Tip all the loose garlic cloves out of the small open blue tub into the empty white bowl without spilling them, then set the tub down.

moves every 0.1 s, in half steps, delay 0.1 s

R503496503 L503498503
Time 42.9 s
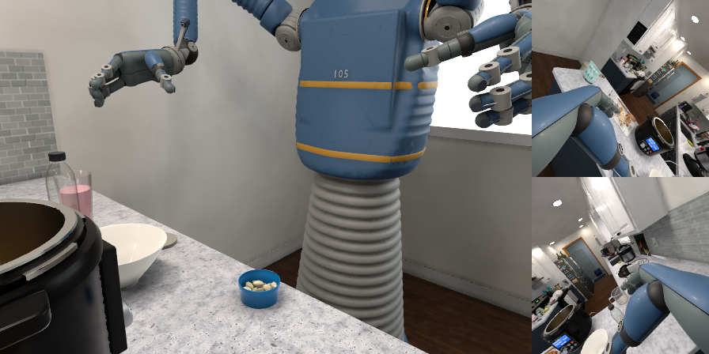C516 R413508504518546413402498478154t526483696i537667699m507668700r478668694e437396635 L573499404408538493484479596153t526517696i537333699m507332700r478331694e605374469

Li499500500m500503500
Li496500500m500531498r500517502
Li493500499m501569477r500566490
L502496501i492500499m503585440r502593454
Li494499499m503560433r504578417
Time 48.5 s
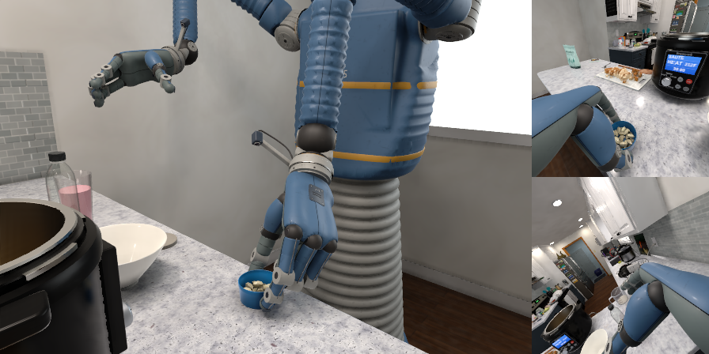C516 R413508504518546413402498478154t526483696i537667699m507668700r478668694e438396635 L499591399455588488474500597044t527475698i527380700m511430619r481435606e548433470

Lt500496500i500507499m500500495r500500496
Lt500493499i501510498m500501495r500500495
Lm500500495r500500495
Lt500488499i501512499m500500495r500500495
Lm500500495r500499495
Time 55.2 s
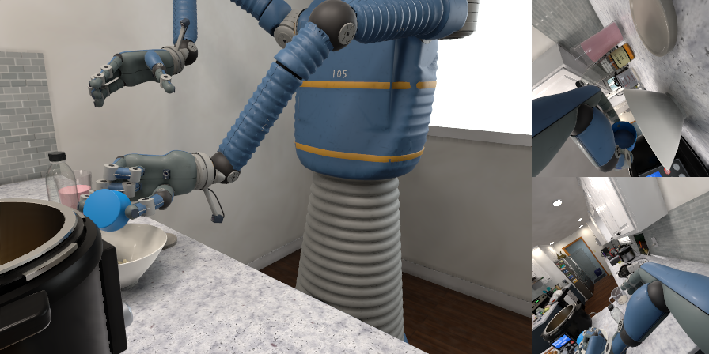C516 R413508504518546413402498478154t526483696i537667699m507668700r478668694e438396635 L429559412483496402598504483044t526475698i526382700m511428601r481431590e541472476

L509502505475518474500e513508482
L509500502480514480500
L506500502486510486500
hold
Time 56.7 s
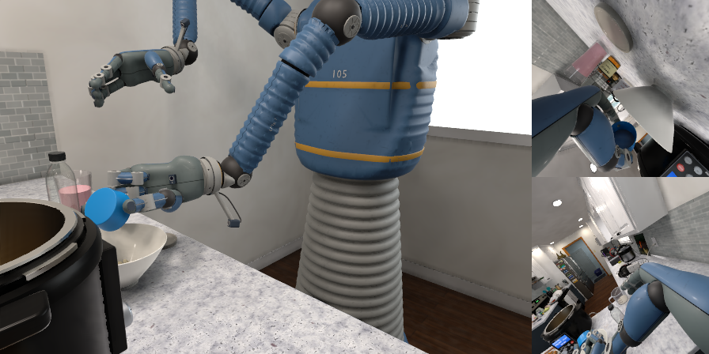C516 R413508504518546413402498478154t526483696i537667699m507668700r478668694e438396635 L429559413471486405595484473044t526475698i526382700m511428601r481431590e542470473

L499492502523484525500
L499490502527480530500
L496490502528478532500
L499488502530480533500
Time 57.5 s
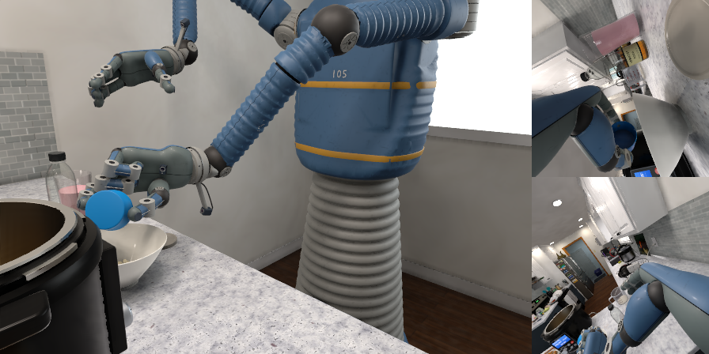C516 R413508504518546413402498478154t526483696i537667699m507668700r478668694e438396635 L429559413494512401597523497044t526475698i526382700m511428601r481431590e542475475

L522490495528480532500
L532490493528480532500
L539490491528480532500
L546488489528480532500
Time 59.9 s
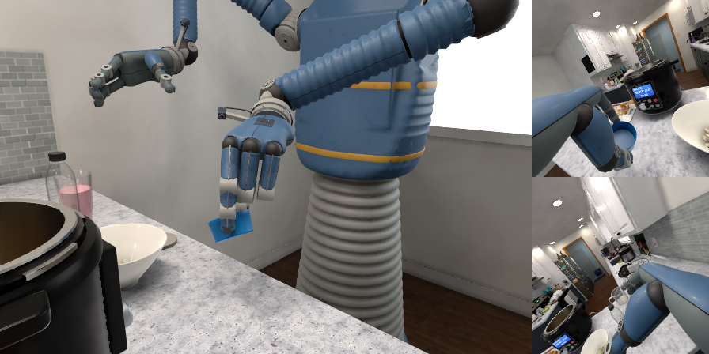C516 R413508504518546413402498478154t526483696i537667699m507668700r478668694e437396635 L488562401482592464505537593044t526475698i526382700m511428601r481431590e598469429

L556560487529478530500e571550487
L549566489529478530500e566558493
L543568489528480532500
L537570490530480533500
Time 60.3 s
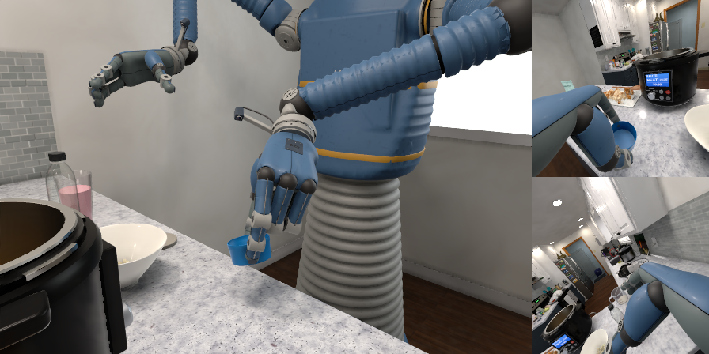C516 R413508504518546413402498478154t526483696i537667699m507668700r478668694e437396635 L496573400468592478487519597044t526475698i526382700m511428601r481431590e612476426

L531570492528480532500
L522570495522486521500
L511562499511492512500
L506546500
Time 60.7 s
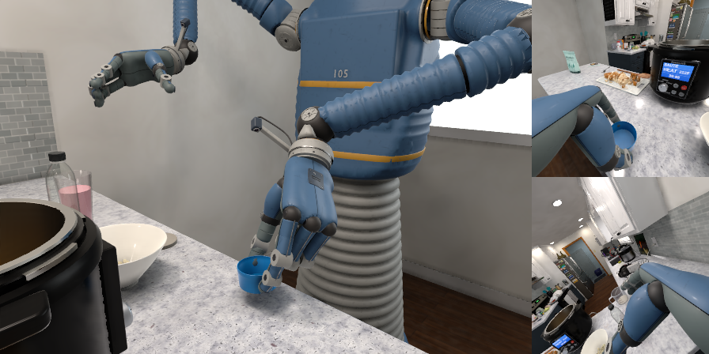C516 R413508504518546413402498478154t526483696i537667699m507668700r478668694e437396635 L500585399455589488475501597044t526475698i526382700m511428601r481431590e622484426

L503530503
hold
hold
hold
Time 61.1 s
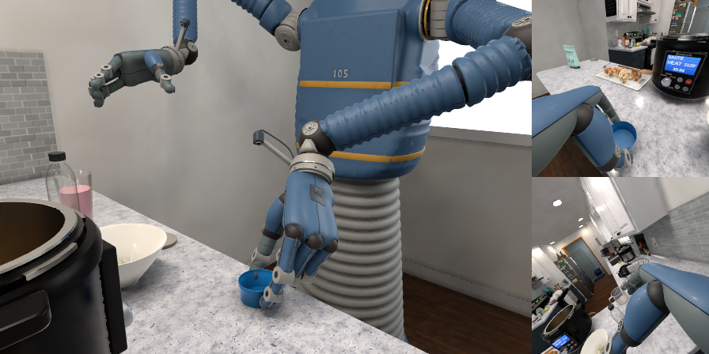C516 R413508504518546413402498478154t526483696i537667699m507668700r478668694e437396635 L500591399454588488475500597044t526475698i526382700m511428601r481431590e622487427

L502496501
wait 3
L502498501
L500498503
hold
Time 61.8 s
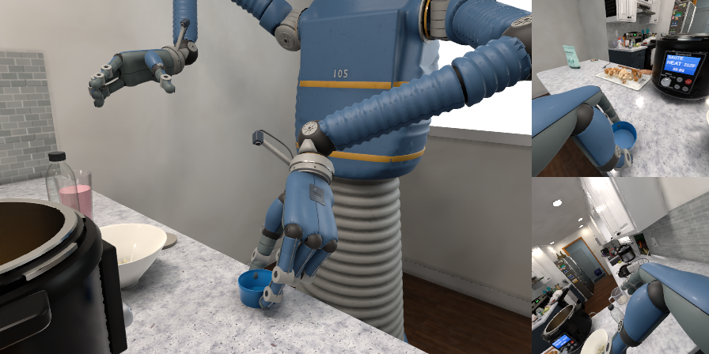C516 R413508504518546413402498478154t526483696i537667699m507668700r478668694e437396635 L500591399455588488475500597044t526475698i526382700m511428601r481431590e621487427

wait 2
L502496501t500490499i501510499
L504494501t500497500i500503500e495510503
Lt500501500i500499500
L504494501t500502500i500498500
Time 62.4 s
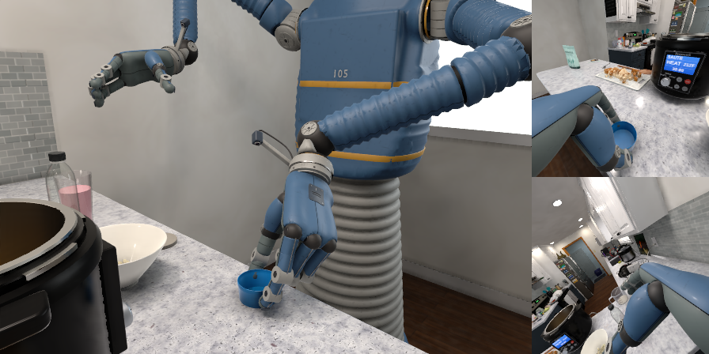C516 R413508504518546413402498478154t526483696i537667699m507668700r478668694e437396635 L499591399455588488475500597045t526475698i526381700m511428601r481431590e621488427

L504492501t500503500i500497500
L506490502t500504500i500496500
L512480502t500509500i500488500m500502508r500502507
L517468504t500515500i500482500m500501509r500502508
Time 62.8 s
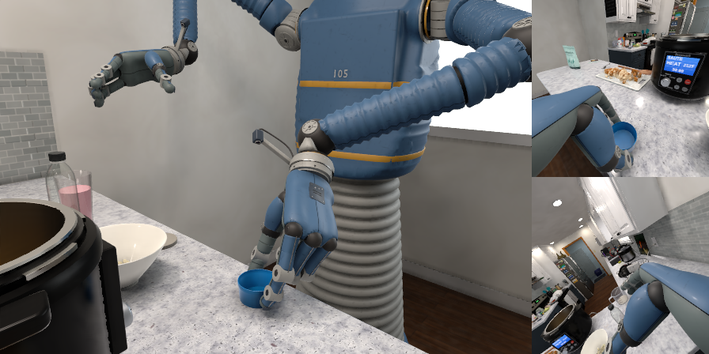C516 R413508504518546413402498478154t526483696i537667699m507668700r478668694e437396635 L500590399455588488475500597050t526479698i526378700m511428601r481431590e622488427

L529444506t500514500i500482500m500500509r500502508
L538424511t500508499i500489499m500500510r500501509
L543410511m500501508r500502508e542460488
L545406512m500501506r500501506e546460489
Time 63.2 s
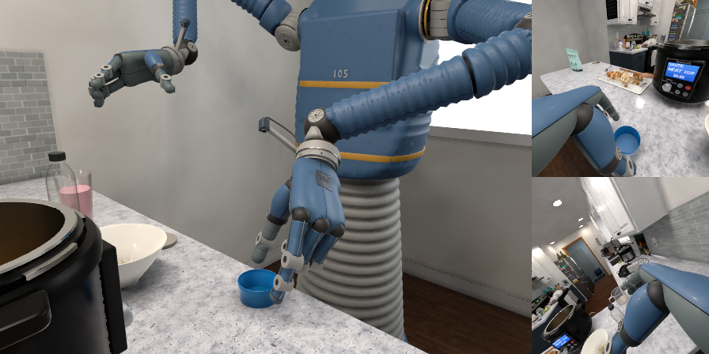C516 R413508504518546413402498478154t526483696i537667699m507668700r478668694e437396635 L503582400454588487475501597074t526494698i526358700m511429613r481434600e627484426

L541408511m500500503
L538412511
L529428509
L522448505
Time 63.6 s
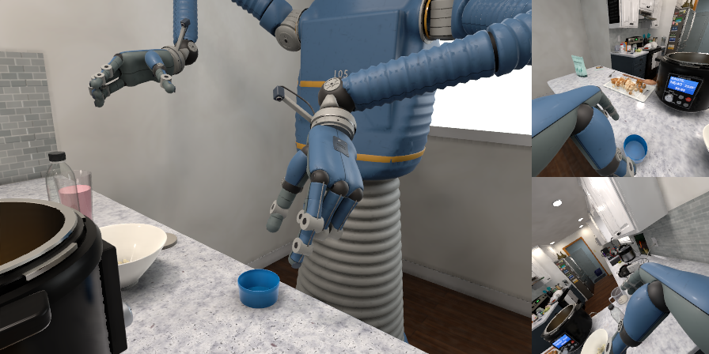C516 R413508504518546413402498478154t526483696i537667699m507668700r478668694e437396636 L510567402454588487475501597075t526494697i526356699m511430619r481435606e636476424

L512472505
L506488502
hold
hold
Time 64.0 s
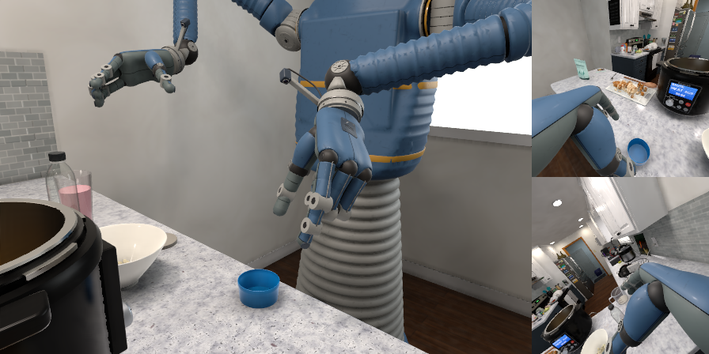C516 R413508504518546413402498478154t526483696i537667699m507668700r478668694e437396635 L513561403454588488475500597075t526494697i526356699m511430619r481435606e639472423

hold
hold
hold
hold
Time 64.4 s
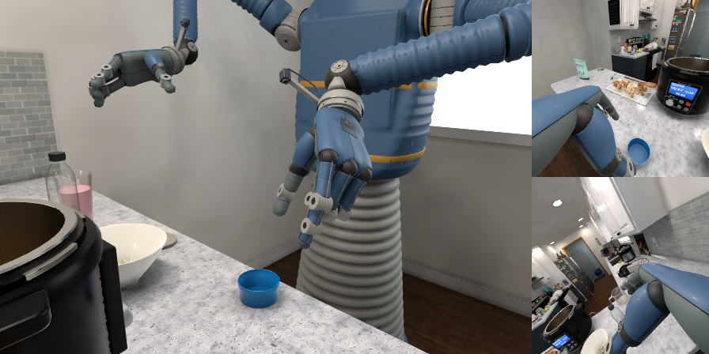C516 R413508504518546413402498478154t526483696i537667699m507668700r478668694e437396635 L513561403455588488475500597075t526494697i526356699m511430619r481435606e639472423

hold
hold
hold
hold
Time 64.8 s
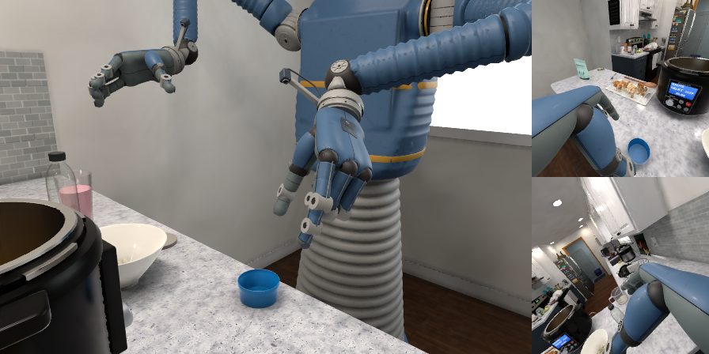C516 R413508504518546413402498478154t526483696i537667699m507668700r478668694e437396635 L513561403455588488475500597075t526494697i526356699m511430619r481435606e639472423

done
